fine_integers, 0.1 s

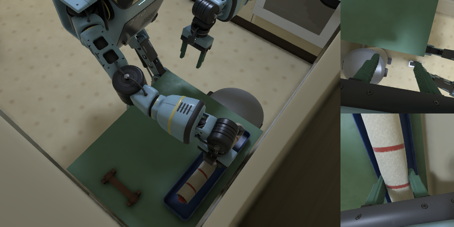R 686 -312 82, 0 0 -100, 100 0 0, 43. L 381 -45 124, 0 -30 -95, -100 -1 0, 70. Base. Camera 782 -648 975, -32 38 -87, 77 64 0
68573,-31241,8166,-22180,-22223,25,4261,38121,-4458,12389,20628,-20506,3129,6989,0,0,0

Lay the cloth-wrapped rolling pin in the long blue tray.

68629,-31159,5766,-22186,-22225,20,3263,38106,-4451,12396,20613,-20526,3114,6989,1,-1,0
